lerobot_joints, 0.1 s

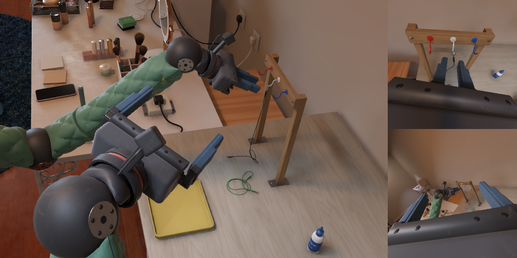R joints 54 32 -21 136 -134 72 44, 674 -98 587, 78 63 -7, 59 -76 -26, 110. L joints 43 20 -13 94 -152 68 -3, 1019 268 306, 86 -23 -45, -30 -95 -9, 22. Torso joints 699. Camera 510 -527 994, 29 67 -68, 93 -36 5
{"right_j1.pos": 53.8, "right_j2.pos": 32.2, "right_j3.pos": -21.1, "right_j4.pos": 136.3, "right_j5.pos": -134.3, "right_j6.pos": 71.6, "right_j7.pos": 44.4, "right_grip.pos": 100, "left_j1.pos": 43.3, "left_j2.pos": 20.0, "left_j3.pos": -12.7, "left_j4.pos": 94.3, "left_j5.pos": -151.6, "left_j6.pos": 68.2, "left_j7.pos": -3.4, "left_grip.pos": 20, "t1.pos": 698.7}

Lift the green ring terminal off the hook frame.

{"right_j1.pos": 53.8, "right_j2.pos": 32.2, "right_j3.pos": -21.1, "right_j4.pos": 136.3, "right_j5.pos": -134.3, "right_j6.pos": 71.6, "right_j7.pos": 44.4, "right_grip.pos": 100, "left_j1.pos": 41.9, "left_j2.pos": 21.0, "left_j3.pos": -12.2, "left_j4.pos": 97.6, "left_j5.pos": -151.2, "left_j6.pos": 69.7, "left_j7.pos": -2.4, "left_grip.pos": 28, "t1.pos": 698.7}
